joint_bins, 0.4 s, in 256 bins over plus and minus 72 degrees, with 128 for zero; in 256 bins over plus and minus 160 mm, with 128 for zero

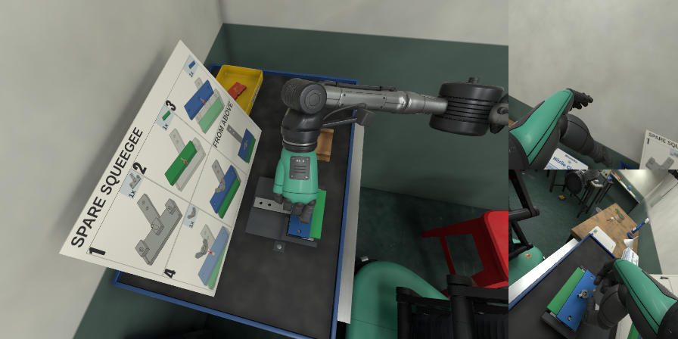R joints 57 33 -38 78 88 -96 -64, 509 -152 71, -1 0 -100, -13 99 0, 15, tips 17 25 106, 17 67 108, 6 44 74, -10 41 66, -21 39 60. L joints 26 12 16 136 22 -74 54, 510 272 338, 77 -52 -36, -63 -65 -42, 96, tips 15 12 123, 21 -106 124, 4 -106 125, -13 -107 122, -28 -104 102. Torso joints 337. Camera 516 60 591, 18 -45 -88, -97 -24 -8

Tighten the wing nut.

125 127 127 126 126 131 125 0 128 133 126 129 124 126 128 128 127 128 128 128 128 128 127 128 128 128 128 128 128 128 255 128 128 128 128 128 128 128 128 128 128 128 128 128 128 128 128
